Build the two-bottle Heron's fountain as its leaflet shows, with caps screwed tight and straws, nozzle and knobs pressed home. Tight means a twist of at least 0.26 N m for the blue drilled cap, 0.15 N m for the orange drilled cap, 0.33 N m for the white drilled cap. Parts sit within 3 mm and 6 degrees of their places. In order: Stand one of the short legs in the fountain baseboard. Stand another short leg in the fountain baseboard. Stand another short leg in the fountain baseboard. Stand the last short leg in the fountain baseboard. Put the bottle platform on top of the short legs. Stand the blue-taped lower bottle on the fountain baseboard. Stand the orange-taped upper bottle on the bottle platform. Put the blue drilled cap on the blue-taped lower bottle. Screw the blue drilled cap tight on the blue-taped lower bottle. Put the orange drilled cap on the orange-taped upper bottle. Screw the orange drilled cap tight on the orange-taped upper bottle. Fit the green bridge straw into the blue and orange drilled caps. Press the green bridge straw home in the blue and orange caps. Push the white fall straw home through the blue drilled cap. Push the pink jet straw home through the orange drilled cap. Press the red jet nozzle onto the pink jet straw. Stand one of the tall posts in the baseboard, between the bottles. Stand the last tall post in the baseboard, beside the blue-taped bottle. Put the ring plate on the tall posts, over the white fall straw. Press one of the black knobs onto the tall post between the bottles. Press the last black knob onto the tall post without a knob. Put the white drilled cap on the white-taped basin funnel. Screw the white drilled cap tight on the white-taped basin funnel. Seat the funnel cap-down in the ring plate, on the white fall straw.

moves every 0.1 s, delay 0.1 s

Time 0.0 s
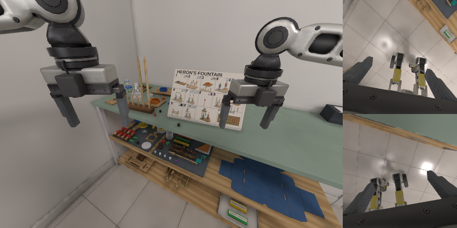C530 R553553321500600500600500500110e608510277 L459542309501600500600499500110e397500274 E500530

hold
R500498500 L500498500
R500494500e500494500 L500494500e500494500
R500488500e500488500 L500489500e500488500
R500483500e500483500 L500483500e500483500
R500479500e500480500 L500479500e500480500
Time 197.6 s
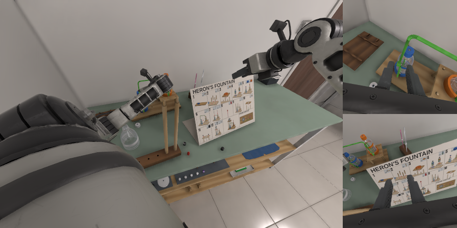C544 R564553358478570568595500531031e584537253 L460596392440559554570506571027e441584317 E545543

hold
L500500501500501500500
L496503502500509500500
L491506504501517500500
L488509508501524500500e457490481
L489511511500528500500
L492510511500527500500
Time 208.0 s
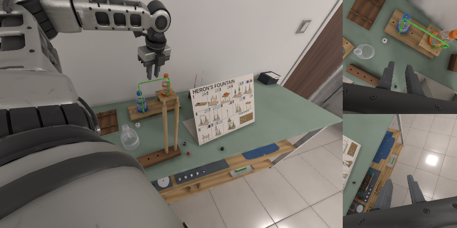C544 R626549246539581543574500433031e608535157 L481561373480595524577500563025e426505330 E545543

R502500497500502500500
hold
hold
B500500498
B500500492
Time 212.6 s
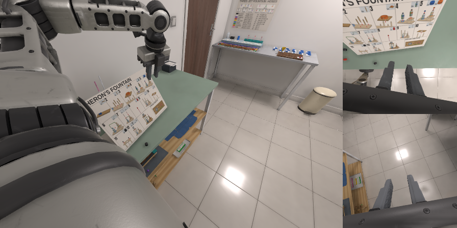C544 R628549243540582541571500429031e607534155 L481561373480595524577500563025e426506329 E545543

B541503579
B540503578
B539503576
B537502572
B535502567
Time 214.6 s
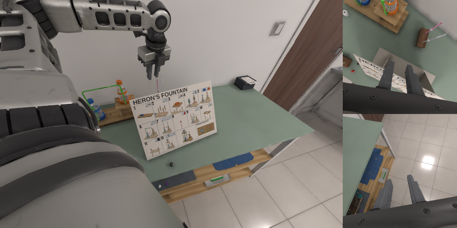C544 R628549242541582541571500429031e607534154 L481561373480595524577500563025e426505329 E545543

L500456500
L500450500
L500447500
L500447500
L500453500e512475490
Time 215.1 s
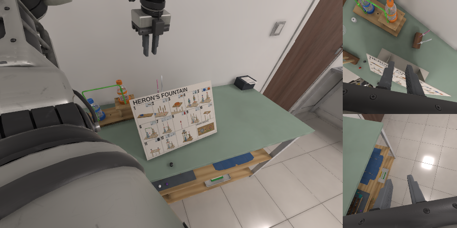C544 R628549242541582541571500429031e607534154 L481535373481595524577500563025e429496326 E545543

L500462500e512473487
L500478500e508482490
hold
L500500501
hold
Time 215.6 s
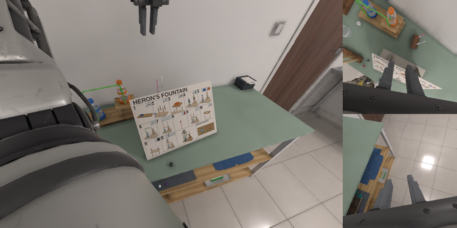C544 R628549242541582541571500429031e607534154 L481521373480595524577500563025e433486321 E545543

hold
L499500500
L495500502500499499500
L490500505
L485500507501498498500e491503497
L480500508501498498500e487504496
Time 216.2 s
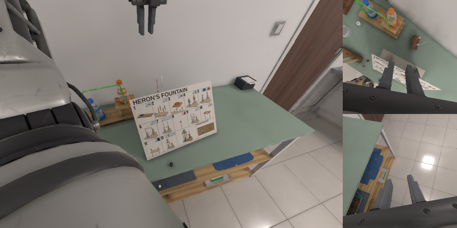C544 R628549243541582541571500429031e607534154 L479521374481595524577499564025e432487321 E545543

L476501509501498497500e485507496
L473503510500497496500e483510496
L469506511500497496500e482513496
L466508512500497496500e481515496
L466512512499498496500e481517496
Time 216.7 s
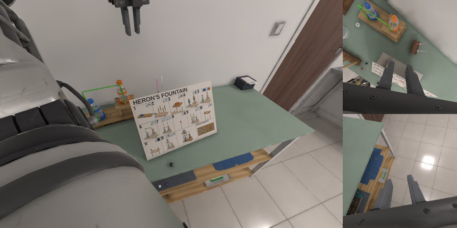C544 R628549242541582541571500429031e607534154 L465522379486596524573494568025e423492319 E545543

L466516512499499495500e481520497
L467521511499499495500e481524497
L470526511498500495500e484526499
L475530511497502495500e487527501
L481533511497504495500e489529502
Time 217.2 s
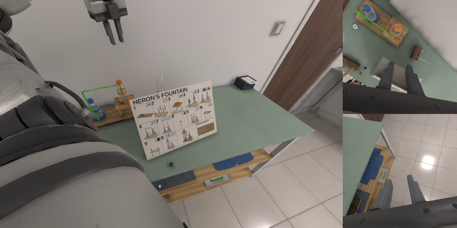C544 R628549242541582541571500429031e607534154 L447532386495598521571488569025e413504317 E545543

L488535510498505496500e493531506
L495537510498506497500e497532508
L503537511497509497500e503529511
L510535512498511497500e506528513
L517533512499512498500e509525513
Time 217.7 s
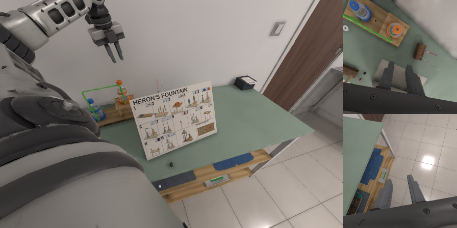C544 R628549242541582541571500429031e607534154 L441552392506599516578486561025e410521321 E545543

L523528512500513499500
L527524512500513500500
L531518513501514501500
L534512513503515502500
L534507512504515503500e520506514
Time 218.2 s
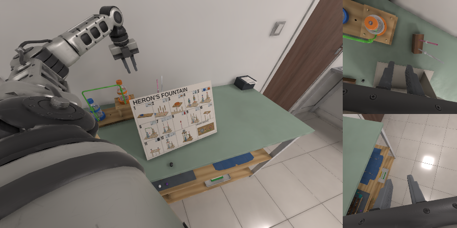C544 R628549242541582541571500429031e607534154 L454567399511599513590485540025e419534329 E545543

L533502512505515503500e516489512
Re500497499 L532497512506515504500e517487511
L530494511506514504500e518492511
L528491510506512505500e518494510
L524489509506510505500e517493509
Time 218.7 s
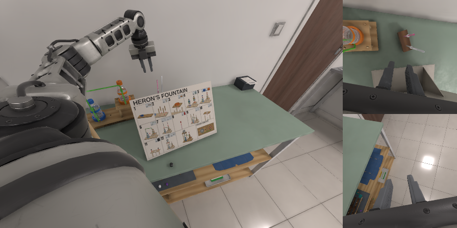C544 R628550243541582541571500429031e607534154 L472568405509598519599489512025e430533336 E545543

Re501499500 L521488508506509504500e515492507
L518488507505509504500e513493505
Re500503501 L515488506505507504500e512492504
L511490505504505503500e510492504
L508492504503504502500e506494502
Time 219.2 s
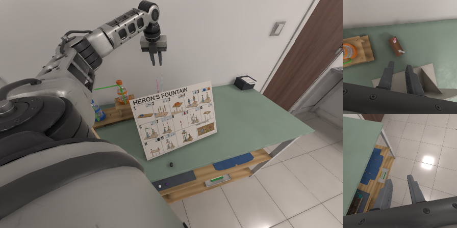C544 R628549242541582541571500429031e607534154 L483561409504596528600497494025e438529340 E545543

L505495502502503501500
L502498501501501501500
hold
hold
hold
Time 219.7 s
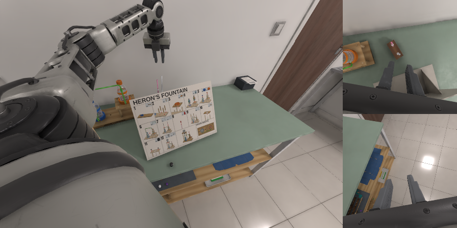C544 R628549243541582541571500429031e607534154 L486559411503595531600500490025e440527341 E545543

L500517500500500500506
L500534500
L499541500
L499536499
L500521499
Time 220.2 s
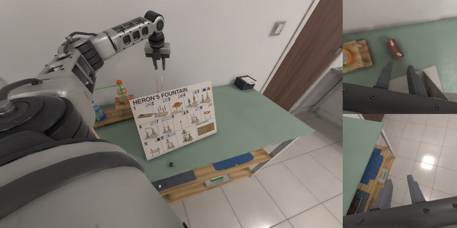C544 R628549242541582541571500429031e607534154 L486571411503595531600500490031e438531340 E545543

L500507500
hold
hold
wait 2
L501514505
L502529510501501499500
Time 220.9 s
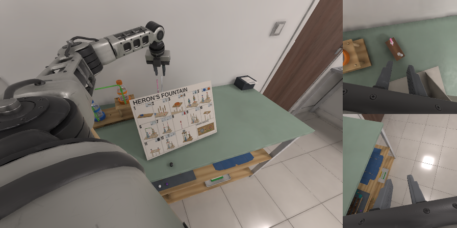C544 R628549242541582541571500429031e607534154 L486576410503595531600500490031e437532340 E545543

L502538512
L501539513
L501533511
L501524508
L500512504
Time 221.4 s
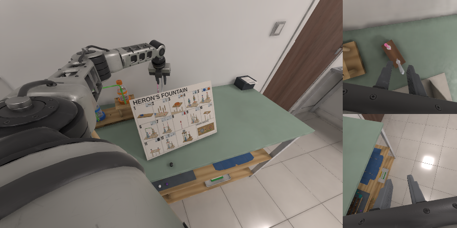C544 R628549242541582541571500429031e607534154 L486594417504595531599500489031e442538341 E545543

hold
L500500500
hold
L500500500500500500470
hold
hold
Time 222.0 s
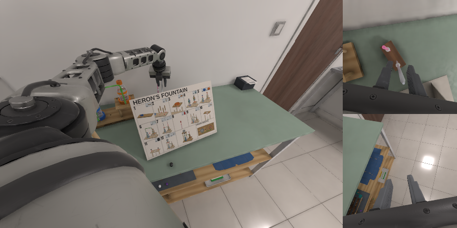C544 R628549242541582541571500429031e607534154 L486598418504595532599500489029e443539341 E545543

hold
L501498500
L501488500
L500476500500500500500e498488501
L498464498502500500500
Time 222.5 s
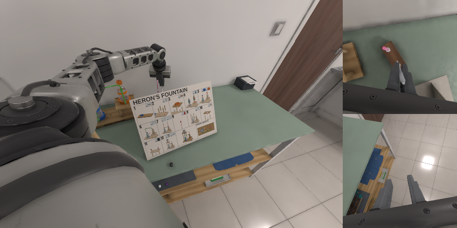C544 R628549242541582541571500429031e607534154 L486596418503595531599500489005e443539341 E545543

L494457496504500501500
L487454492505500501500
L480454487506500501500
L476455485506500501500
L474457485505500501500
